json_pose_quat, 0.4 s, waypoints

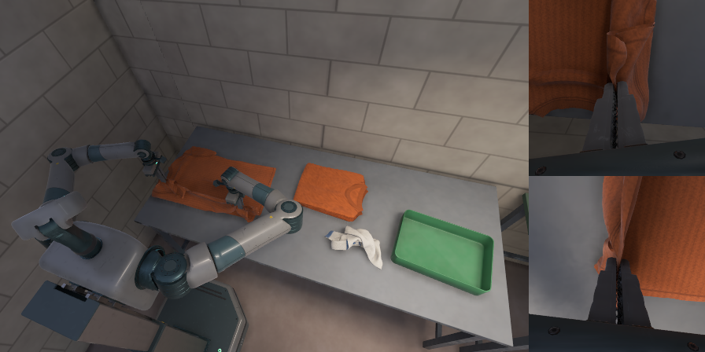R 542 -201 103, 0 0 -100, 100 0 0, 3. L 562 262 136, 0 1 -100, -98 -21 0, 3. Base. Camera -38 -661 1342, 52 27 -81, 33 -94 -10
{"right": {"position": [0.542, -0.201, 0.103], "rotation": [0.001, -0.707, -0.707, 0.002], "gripper": 0.003}, "left": {"position": [0.562, 0.262, 0.136], "rotation": [0.003, -0.779, 0.627, 0.002], "gripper": 0.003}, "base": [0.000, 0.000, 0.000]}

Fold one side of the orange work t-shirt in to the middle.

{"right": {"position": [0.545, -0.201, 0.088], "rotation": [0.000, -0.706, -0.708, -0.002], "gripper": 0.000}, "left": {"position": [0.604, 0.263, 0.115], "rotation": [0.005, -0.847, 0.532, 0.002], "gripper": 0.002}}
